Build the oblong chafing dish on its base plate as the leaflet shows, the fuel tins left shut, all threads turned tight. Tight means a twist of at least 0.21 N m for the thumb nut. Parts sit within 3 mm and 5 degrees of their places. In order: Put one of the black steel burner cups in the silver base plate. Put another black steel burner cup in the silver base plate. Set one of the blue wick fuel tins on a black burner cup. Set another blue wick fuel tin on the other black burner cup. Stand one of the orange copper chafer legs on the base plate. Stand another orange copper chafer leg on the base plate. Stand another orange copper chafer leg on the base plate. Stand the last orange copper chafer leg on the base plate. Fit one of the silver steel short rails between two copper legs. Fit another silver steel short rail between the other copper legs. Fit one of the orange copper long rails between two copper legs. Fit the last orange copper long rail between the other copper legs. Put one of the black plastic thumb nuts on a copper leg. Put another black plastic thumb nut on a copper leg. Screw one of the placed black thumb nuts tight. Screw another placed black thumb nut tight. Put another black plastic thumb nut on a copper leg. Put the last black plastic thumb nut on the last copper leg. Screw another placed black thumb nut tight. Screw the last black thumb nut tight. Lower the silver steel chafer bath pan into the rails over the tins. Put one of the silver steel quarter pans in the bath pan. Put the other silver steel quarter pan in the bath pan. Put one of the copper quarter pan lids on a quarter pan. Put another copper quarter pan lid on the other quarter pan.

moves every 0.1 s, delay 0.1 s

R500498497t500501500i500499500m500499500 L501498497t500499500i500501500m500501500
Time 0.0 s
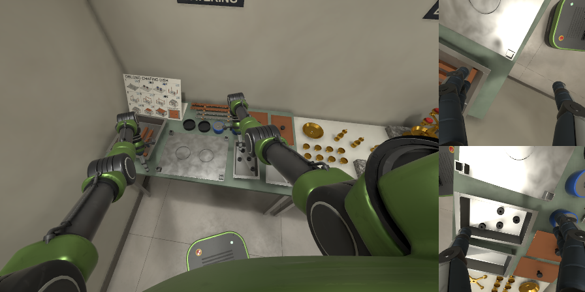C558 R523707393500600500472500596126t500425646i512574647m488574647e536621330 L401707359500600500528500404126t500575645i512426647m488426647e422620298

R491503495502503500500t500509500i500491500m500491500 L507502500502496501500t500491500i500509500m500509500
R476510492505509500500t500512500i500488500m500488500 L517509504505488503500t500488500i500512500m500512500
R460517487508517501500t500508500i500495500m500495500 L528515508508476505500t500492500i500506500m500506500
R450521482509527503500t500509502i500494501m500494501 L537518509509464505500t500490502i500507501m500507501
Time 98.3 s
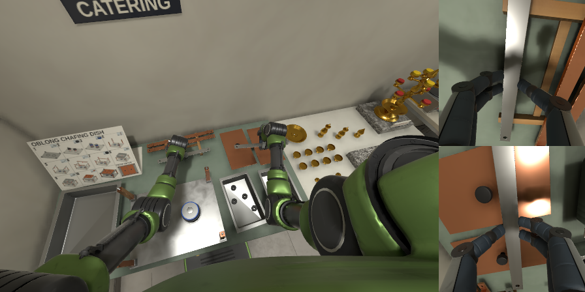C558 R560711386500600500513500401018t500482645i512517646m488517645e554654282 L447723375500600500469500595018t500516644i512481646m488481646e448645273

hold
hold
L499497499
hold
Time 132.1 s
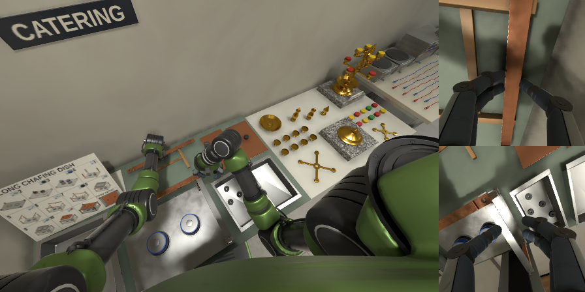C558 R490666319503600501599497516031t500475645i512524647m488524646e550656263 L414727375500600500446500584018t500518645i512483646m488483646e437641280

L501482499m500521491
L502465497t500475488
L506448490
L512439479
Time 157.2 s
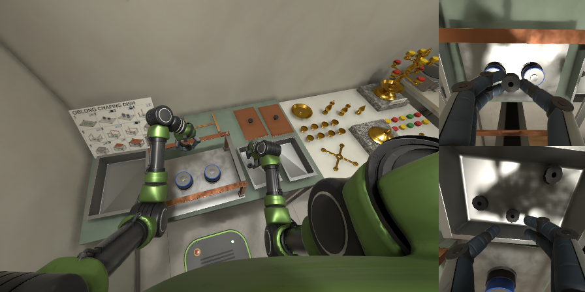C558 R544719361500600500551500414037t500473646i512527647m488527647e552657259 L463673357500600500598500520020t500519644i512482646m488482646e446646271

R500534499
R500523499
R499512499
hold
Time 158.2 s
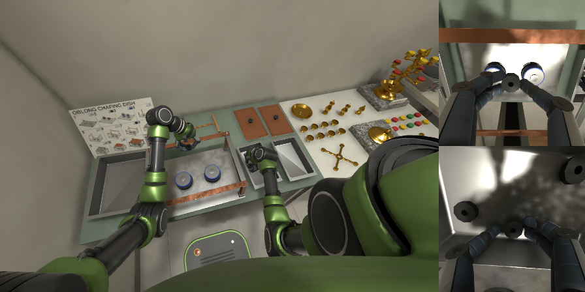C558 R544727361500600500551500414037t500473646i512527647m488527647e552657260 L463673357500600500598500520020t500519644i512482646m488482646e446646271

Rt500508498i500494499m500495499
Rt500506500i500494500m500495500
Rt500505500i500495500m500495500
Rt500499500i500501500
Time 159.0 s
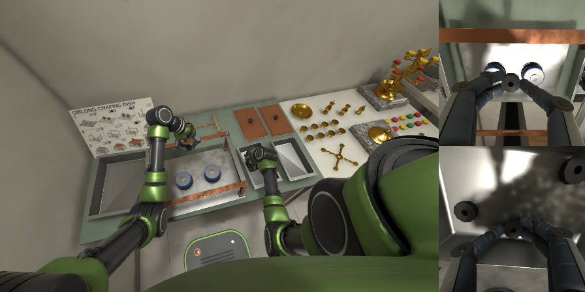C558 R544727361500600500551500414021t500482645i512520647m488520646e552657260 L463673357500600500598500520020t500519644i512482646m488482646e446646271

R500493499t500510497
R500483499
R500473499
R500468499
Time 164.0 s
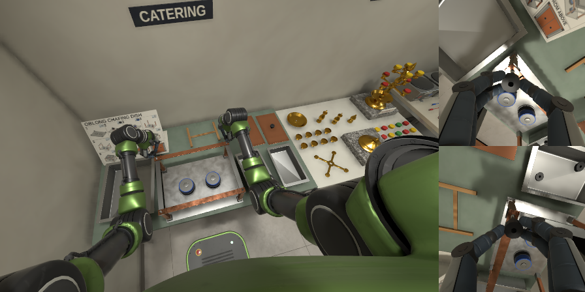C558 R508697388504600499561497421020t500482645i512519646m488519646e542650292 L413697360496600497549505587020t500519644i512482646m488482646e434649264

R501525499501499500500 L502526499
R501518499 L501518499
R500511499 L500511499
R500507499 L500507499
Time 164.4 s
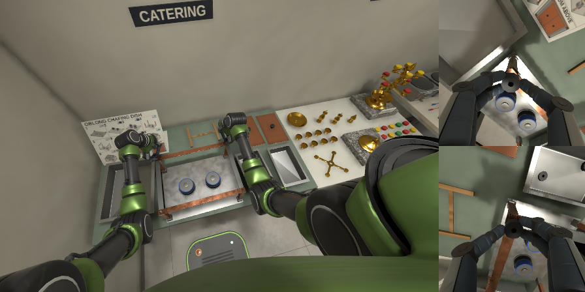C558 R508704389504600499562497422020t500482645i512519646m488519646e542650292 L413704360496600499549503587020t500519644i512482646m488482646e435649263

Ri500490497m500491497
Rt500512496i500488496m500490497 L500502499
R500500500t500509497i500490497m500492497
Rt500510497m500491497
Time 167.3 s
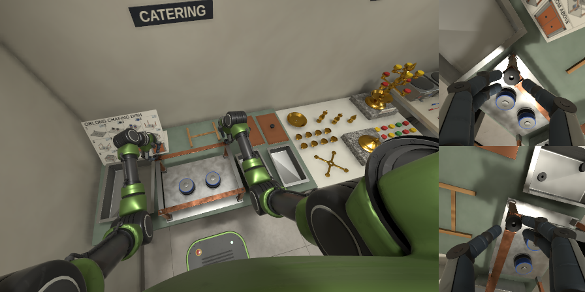C558 R508700389504600500562497422032t500475645i512524647m488524647e542650292 L413700360496600499549503587030t500524645i512477646m488477646e435649263

R501500498501496504500 L501499500502499495500
R501500497500476503500t500505500m500494499 L500500500502492496500t500496500m500504500
R500500497500452502500t500506500i500494500m500494500 L500500500501483497500t500496500i500505500m500504500
R499499498500434501500t500506500i500494500m500494500 L500500499500477499500t500496500i500505500m500504500
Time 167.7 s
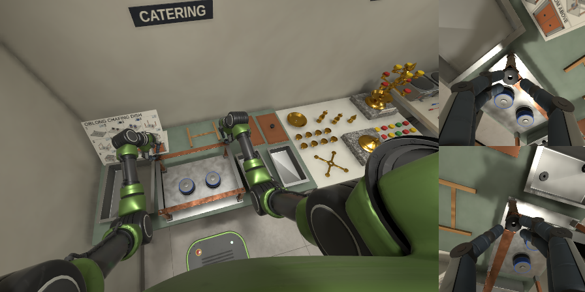C558 R508701388501600500572499430022t500479646i512519647m488518647e543650293 L413700360499600500545500589022t500520645i512481646m488481646e435649262

R499499499500425501500t500506500i500494500m500495500 L500499500500474500500t500496500i500505500m500504500
R499498499500422502500t500506500i500494500m500494500 L500499500500474500500t500496500i500505500m500504500
R500498499500421502500t500503499i500497499m500497499 L500499500500473500500t500496500i500505500m500504500
R500498498499421502500t500508497i500493498m500493498 L500499499501473500500t500496500m500504500
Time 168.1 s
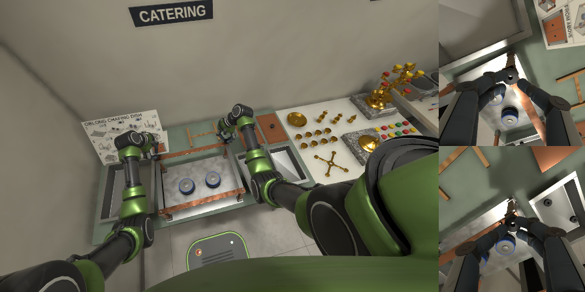C558 R508701388502600500600498505008t500487646i512512647m488512647e543644305 L413700360500600500518500598012t500516645i512487647m488485646e436650260

R500499498499425501500t500503499i500497499m500498499 L500500499501474500500t500498500i500501500m500501500
R499502497499446501500t500506497i500495498m500495498 L500504498500482500500t500496499i500503499m500503499
R499506497499473501500t500497502i500502501m500502501 L500508499500494500500t500498500i500501500m500502500
R499507498499510501500t500498502i500502501m500502501 L500508498500518500500t500496498i500504499m500503499
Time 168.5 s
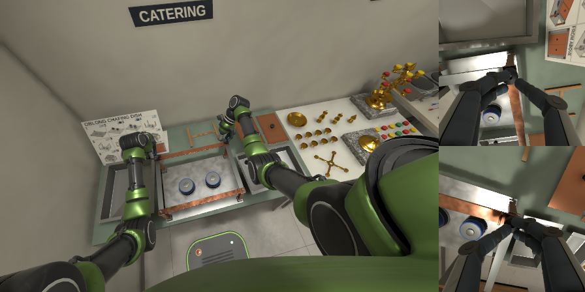C558 R508702387500600500568499573000t500492643i512507645m488507645e539636315 L413701360501600500493500600005t500511645i512490646m488489646e438651259

R500505499500540500500t500497502 L501505498500543501500t500491496i500508497m500507498
R500505499500562500500t500496502i500503502m500503502 L501504498500562500500
R500505500500573500500t500495502i500504502m500503502 L502503498500573500500t500490496m500506498
R500505500500578501500t500494503m500504502 L501502499501578499500t500492497m500503499
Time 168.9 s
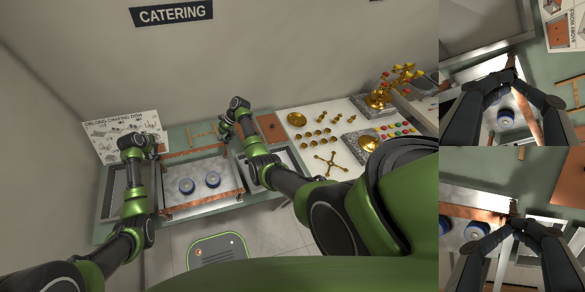C558 R508702389501600501596499528000t500492644i512507646m488508646e542642309 L413702361499600499546501589000t500509644i512497644m488495644e434649264

R500505499500580501500t500494503i500505502 L501501498501580499500t500494498i500501500m500501500
R500505499500580501500t500493503m500505502 L501501497500580498500t500496498i500499500m500498500
R500505499501579501500i500506502 L501501496500578498500t500498499i500498501m500497501
R500502499502561501500t500492503m500505502 L500497497500561498500i500497501m500496501
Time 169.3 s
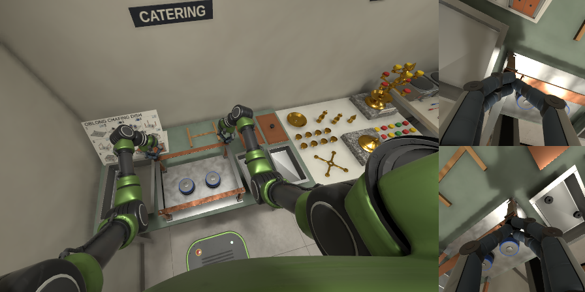C558 R508702389502600499589498454000t500492644i512508646m488509646e543649296 L413702360498600500595502532000t500508643i512497643m488496644e428642276

R499497499502537501500 L500492497499537498500i500498501m500498501
R499496499501501501500t500492503i500505502m500505502 L500491499499501499500t500496499i500499501m500499501
R499496498500467501500 L500492500500467499500t500495499i500501500m500501500
R500497498500443501500t500498501i500501501m500502501 L501496500500442500500t500496498i500502499m500502499
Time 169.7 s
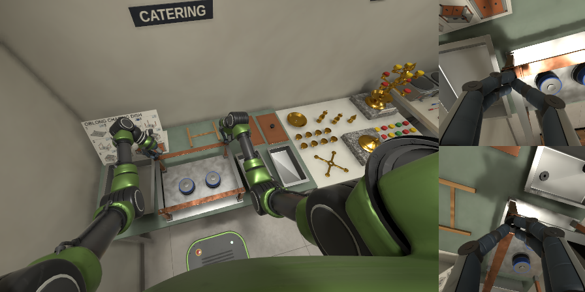C558 R508701388501600499569499427011t500485647i512513648m488512648e543650293 L414701359500600500600500499000t500506643i512495644m488493645e428640277

R500497498501429501500t500504499i500499500m500499500 L501498499500429500500t500505503i500495502m500497502
R500497498501423502500t500505498i500498499m500497499 L502498500501424499500t500506503
R500498499501421502500i500497498 L501498500501422499500
R499498499500421502500i500497499 L501498501501422499500m500498501
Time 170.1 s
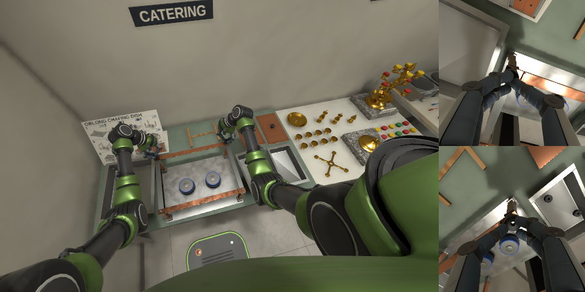C558 R508701388502600500600498507007t500488646i512512647m488511647e543645304 L413700360499600499564501576002t500510645i512491646m488491646e432648266

R499498499499422501500 L500499501501423500500
R499498498499438501500 L500499502502438500500
R499499497499462501500 L501499501503462500500
R500499497
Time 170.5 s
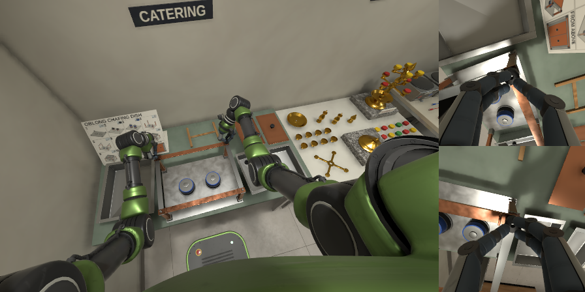C558 R508701387500600501570499571005t500488645i512510647m488511647e540637315 L413700360500600499498501600003t500511646i512491646m488490647e437651259

L501500498501494500500
hold
hold
hold
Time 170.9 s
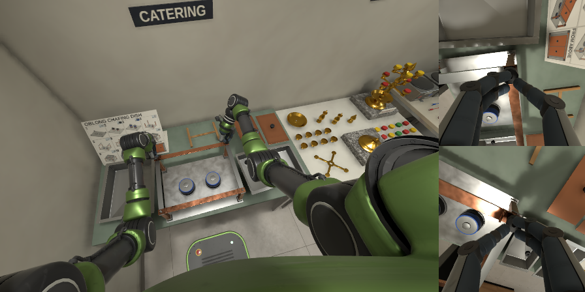C558 R508701387500600500567500574005t500488645i512510647m488511647e539636316 L413700360501600500493500600003t500511646i512491646m488490647e438651259

R500494499 L500495499
R500490499 L500490499
R500490498
L500494498
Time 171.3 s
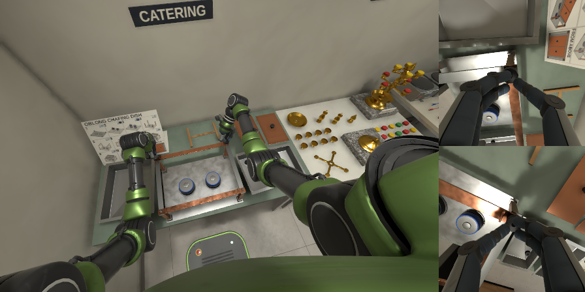C558 R508699387500600500567500574005t500488645i512510647m488511647e539636315 L413698360501600500493500600003t500511646i512491646m488490647e438651259

hold
hold
hold
R501504499 L500504500
R502508499 L499508500
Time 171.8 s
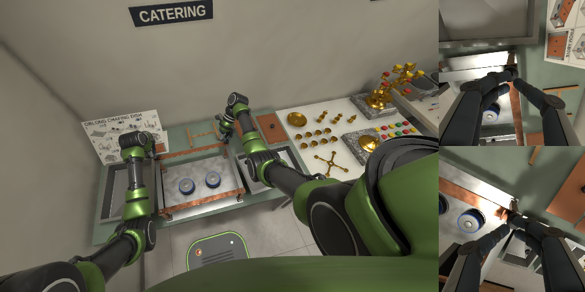C558 R508698387500600500567500574005t500488645i512510647m488511647e539636315 L413698360501600500493500600003t500511646i512491646m488490647e438651259

R502508499
R502504499500499500500 L499504499500499500500
hold
hold
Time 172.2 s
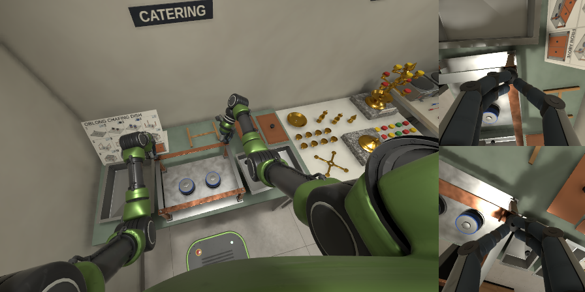C558 R509701387500600500567500575005t500488645i512510647m488511647e539636316 L413700360501600500492500600003t500511646i512491646m488490647e437651259

R500499498500499500500 L500500499500499501500
hold
R500499499500498500500 L500499499500499500500
R500500499 L500500499500499500500
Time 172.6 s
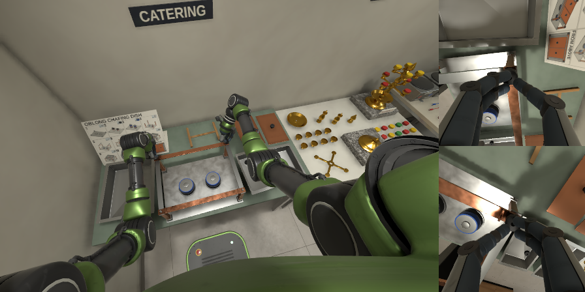C558 R509701387500600500566500575005t500488645i512510647m488511647e539636316 L413700360500600500491500600003t500511646i512491646m488490647e438651259

R500504499 L500504499
R500508499500503500500 L501508499500503500500
R500508499500522500500 L501508498500522500500
R500507499500544500500 L501505498500544500500
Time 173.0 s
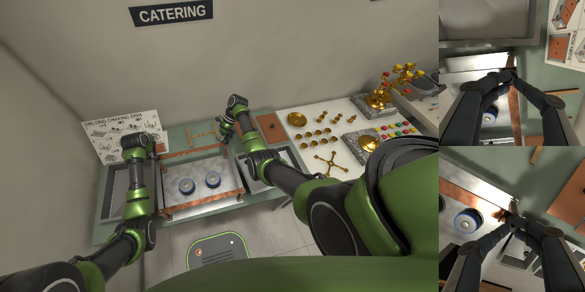C558 R508702388500600500569499572005t500488646i512509646m488510646e539636316 L413702361500600500497500600003t500511646i512491646m488491646e437651260

R500506499500563500500 L501504498500562500500
R499506500500573501500t500502500i500502501 L501504499500573500500i500499501
R499506500500578501500i500503501 L501504499500578499500m500497501
R500506500500580501500t500503499 L501504499500580498500
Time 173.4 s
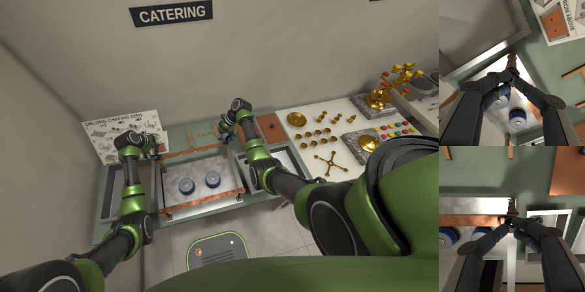C558 R508702389502600500600498507005t500487646i512508646m488509646e542644306 L413702361498600499564502577003t500512646i512491646m488492646e432648267

R501506500500580501500 L501504498500579498500m500496502
R501506500501578501500t500504499i500504501 L500503498500577498500i500498502
R500502500502560502500 L501500498500561498500t500499500m500496502
R500497500502536501500 L501495498i500497502m500495502
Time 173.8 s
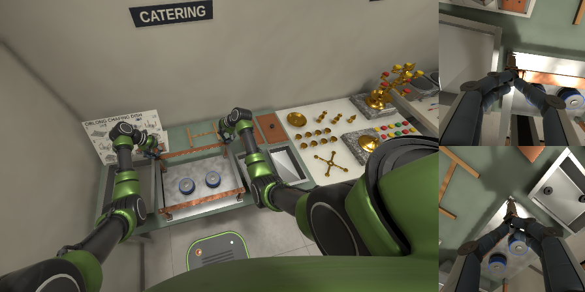C558 R509702389501600499572499430005t500488646i512509646m488510646e543650294 L413702361499600501600501504003t500512646i512491646m488492646e427640279

R500496499501500501500t500504499 L501494499499501499500m500495502
R500496498501467500500i500502501m500500501 L501494500500467499500i500497501
R500497497501442500500i500499500 L501496499500442500500i500499500m500501500
R500497496501429501500 L501497498500429500500i500501499m500502499
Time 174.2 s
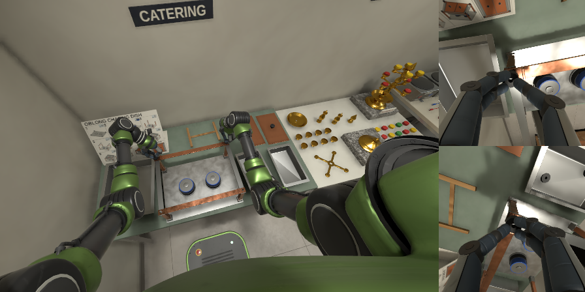C558 R509701388501600499578499438004t500490646i512512647m488511647e544649293 L413701359499600500599501513006t500511646i512489648m488487648e428642274

R500497497500423501500t500499500 L501497499500423499500
R500497499500421502500m500500499 L501498500501422499500
R499498499500421502500t500498500i500499500 L500499501501422500500
R499498499499422502500 L500500501502423500500m500501500
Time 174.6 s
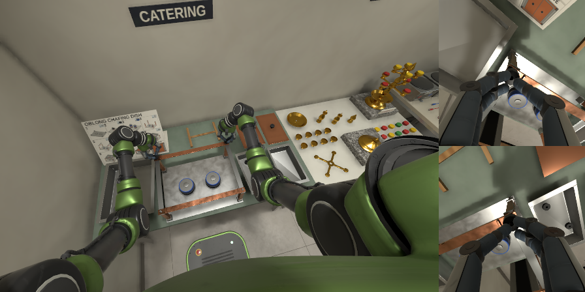C558 R509701388502600500598498517003t500490645i512511647m488510647e542643307 L413700360500600498555502583004t500511646i512490647m488489647e434649264

R499501498499436501500t500499500 L500501502503436500500
R499505497499459501500 L501505501503460500500
R500507497499492501500 L501507500502493500500
R500506498500526500500 L502507498500527500500
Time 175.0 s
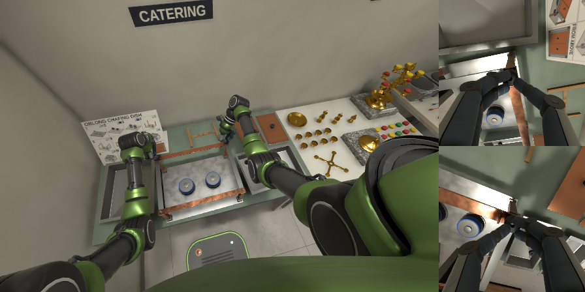C558 R508702387500600500568500573004t500489645i512510647m488510646e540636315 L413702360500600500495500600003t500511646i512490647m488491647e437651259

R500506499500553500500 L501505498500552500500
R500506500499569500500t500499501 L501504498500568500500m500498501
R500506500499577500500 L501504499500576499500m500497501
R500506500499580501500 L501504499500579499500
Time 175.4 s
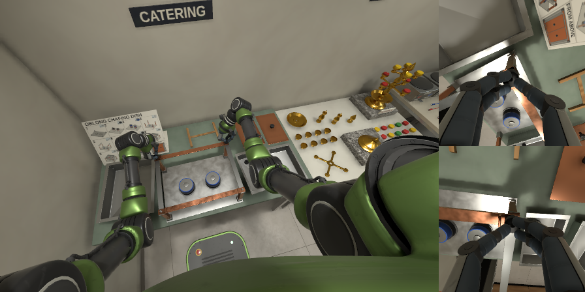C558 R508702389501600501596499529003t500490645i512509646m488510646e542643308 L413702361499600499546501589003t500512646i512491646m488492646e433648266

R500506500500580501500m500500501 L501504499500580498500m500496501
R501506500501579501500 L501503498500579498500
R501506500501571501500i500501501 L501503498500572498500i500498501m500495501
R500506501501550501500t500498502 L501503498500550498500m500496502
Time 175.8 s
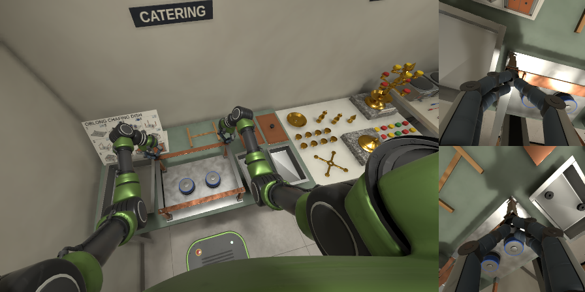C558 R508702389501600499584499445003t500489645i512509646m488510647e543649295 L413702361498600500597502522003t500512646i512491646m488491646e427641278

R500506500i500502501 Lm500496502
hold
Lt500499499i500498502m500496502
hold
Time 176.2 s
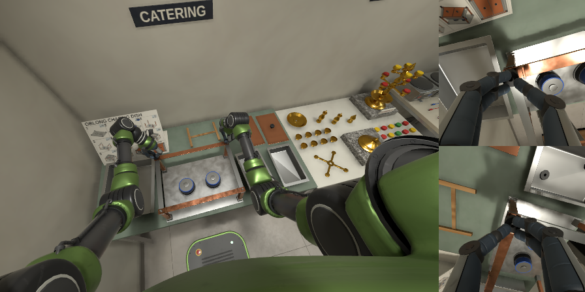C558 R508702389500600500562500422003t500490645i512510647m488510647e543650293 L413702360499600501600501490004t500511646i512491646m488490646e426638282

Ri500502500
R500506499500501500500t500497501 Lm500496502
R500503499 L501500499i500497502
R500498500500500500500i500500501m500499500 L501496500t500498500
R500497500500484500500t500497501i500499500 L501495501500484499500
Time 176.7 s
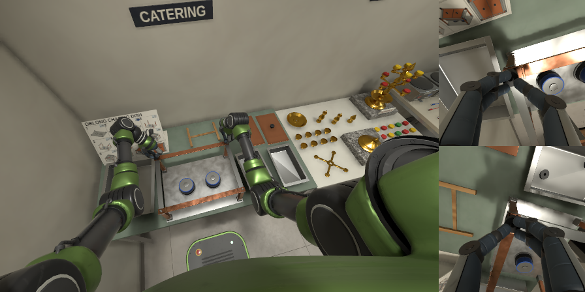C558 R508701389500600500562500421004t500490645i512511647m488510647e543650292 L413701360499600500599501490004t500511645i512490647m488489647e426638281

R499497499500461500500 L501495501500461499500t500500501
R499497498500441500500t500497501 L501496500500441499500i500500499m500501499
R500497497501429501500t500499500 L501497499500429499500t500501500i500502499m500503499
R500497498501424502500t500501500m500501500 L501498499501424499500
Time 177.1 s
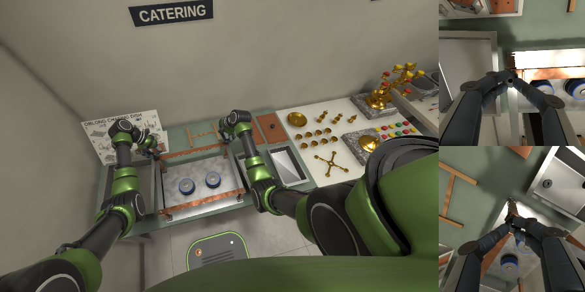C558 R509701388502600499589498454006t500487646i512510647m488509647e544648297 L413701360499600499595501532005t500511646i512489648m488488647e429644272

R500498499500422502500t500502499 L501498499501422500500i500501499
R499498499500422502500 L501499500501423500500
R499498499500423501500 L500499501502424500500
R499501498499436501500 L500502502502437500500
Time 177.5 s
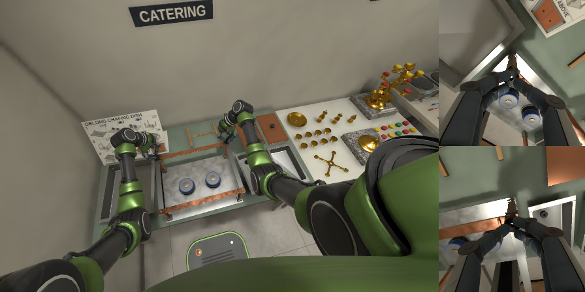C558 R508701388501600501588499547005t500489646i512510647m488510647e541640311 L413701360500600498527502596004t500511645i512490646m488490647e435650262

R499505497499459501500 L500506501503460500500
R500507497499492501500 L501508500502493500500
R500507498500526500500 L502507498501526500500
R501507499500552500500 L502505498500552500500
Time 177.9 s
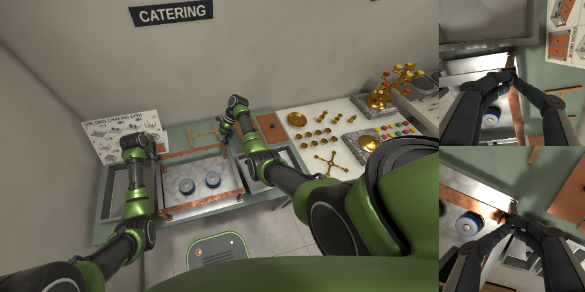C558 R508702388500600500571500571004t500489645i512510646m488510646e540637315 L413702361500600500499500600003t500511645i512490646m488491646e437651260

R500506500499568500500 L501505499500567500500
R500506500499576500500 L501504500500575499500i500499501m500497501
R500506500499580501500t500499501 L501504499500579499500m500496501
R500506499500580501500 L501504499500580498500m500495502
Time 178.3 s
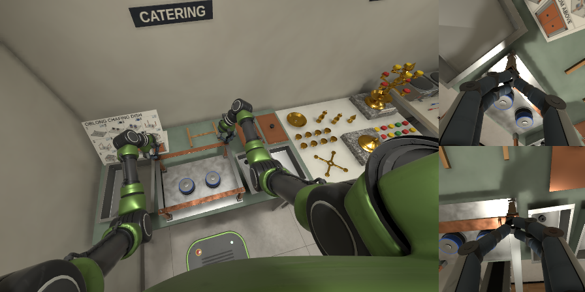C558 R508702389501600500600499507004t500489645i512510646m488510646e543645305 L413702361499600499564502577003t500512645i512491646m488493645e431647269

R500506499501579501500 L501504498500580498500i500499502
R500505499501571501500 L502502498500571498500t500499500m500495502
R500500500502550501500 L502497498500549497500i500498502
R499497499501520501500t500498502 L502494499499520497500m500495502
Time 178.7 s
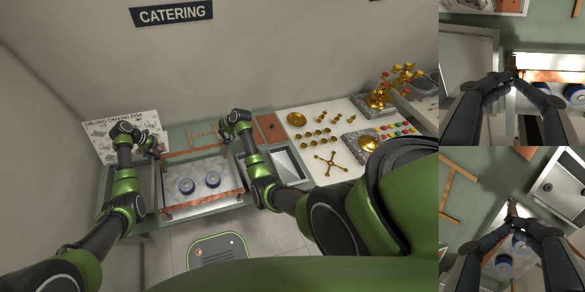C558 R508702389501600499568499427003t500490645i512510646m488510646e543650294 L413702361498600500600502499004t500512646i512491646m488490646e427639280

R499496499501484501500 L501494500500484498500t500498500m500496502
R499496498500454501500m500499500 L501495500500455499500t500499500m500499501
R500497497501435501500 L501496499500435500500i500500499m500502499
R500497497501426501500 L501497498500426500500t500501500i500501499
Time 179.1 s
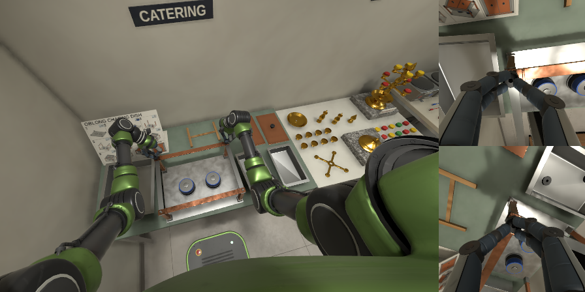C558 R509701388501600499589498454005t500488647i512510647m488510647e544648295 L413701360499600499595501532005t500510645i512489647m488488648e429643273

R499497498501422502500t500501499 L501498499501423499500
R499498499500421502500 L501499500501422499500
R499498499500422502500 L500499501502423500500m500501500
R500499498499427501500 L500499502502428500500
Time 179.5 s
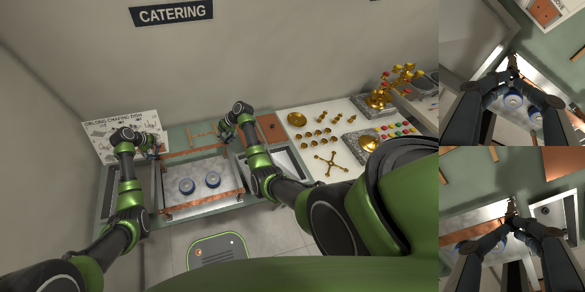C558 R508701388501600501596499528004t500489646i512510647m488509647e542641310 L413701360500600498546502589005t500511646i512490647m488489647e434649263

R500503497499448501500 L500503501503448500500
R499507497499474501500 L501508501502475500500
R499507498499510501500 L501508499501511500500
R500506499500540500500m500501500 L502506498500540500500
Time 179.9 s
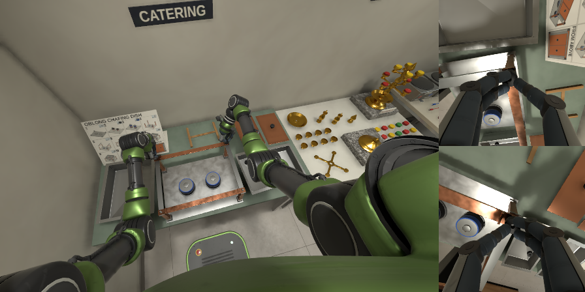C558 R508702388500600500570500571003t500490645i512510646m488509646e540636316 L413702361500600500499500600003t500511646i512490646m488491646e437651260

R500506500500562499500 L502505498500561500500
R500506500500573500500 L502504499500572500500m500498501
R500506500500578500500t500498501 L501504500500578499500t500499500i500498501m500497501
R500506500500580501500 L501504499500580498500
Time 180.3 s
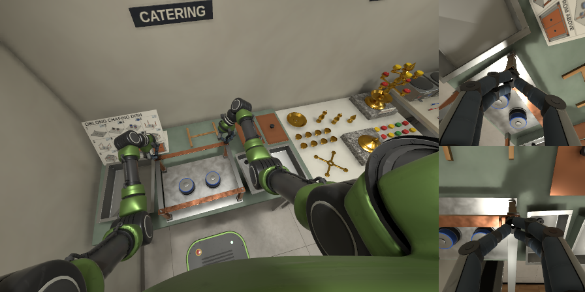C558 R508702389501600501598499518002t500490645i512510646m488510646e542644306 L413702361498600499556502583003t500512646i512491646m488492646e432648267

R501506500500580501500t500497501 L501504498500580498500m500496502
R501506500501578501500 L501504498500578498500t500499500m500496502
R500505500501561502500t500497502m500501501 L502503498500561497500i500498502
R499505500502538502500t500497502i500501501 Lm500495502
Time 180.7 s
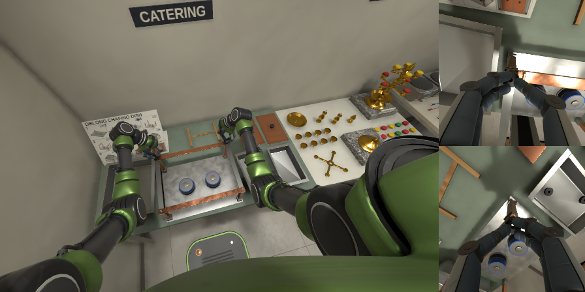C558 R508702390501600499572499431003t500490645i512509646m488510646e543649295 L413702361498600500600502504003t500512646i512491646m488492646e427640280

L502503498499517498500t500499500
Rt500496502 Li500497502
Lm500495503
R499505499500501500500i500502501 L501504499
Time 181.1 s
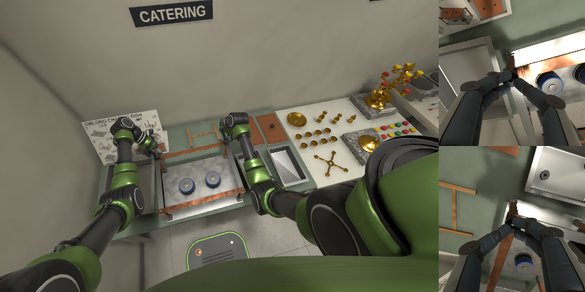C558 R508702390500600500561500421002t500490645i512509646m488510646e543650293 L413702361499600500600501490003t500511646i512491646m488491646e426638282

Lt500498499m500495502
Rt500495502
R500504499 L501503499m500494502
R499500499 L501498499i500497501
